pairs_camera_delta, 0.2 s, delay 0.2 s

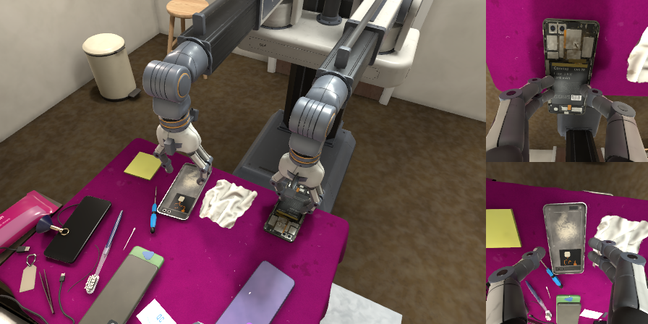R -135 23 740, 0 68 74, 95 22 -20, 66, tips 0 -42 145, 12 40 147, -12 41 147. L 119 89 732, -1 67 74, -88 -35 31, 38, tips 0 28 146, 12 -27 147, -12 -27 147. Camera 629, 2 -67 -75

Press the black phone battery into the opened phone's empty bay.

R: position x=+0 y=+0 z=+0 grip=-1 thumb thumb_x=+0 thumb_y=+0 thumb_z=+0 index index_x=+0 index_y=+0 index_z=+0 middle middle_x=+0 middle_y=+0 middle_z=+0 | L: position x=+0 y=+5 z=+6 rotation rx=-0.1 ry=+0.0 rz=+0.0 grip=-15 thumb thumb_x=+0 thumb_y=-23 thumb_z=-8 index index_x=+0 index_y=+18 index_z=-6 middle middle_x=+0 middle_y=+19 middle_z=-6
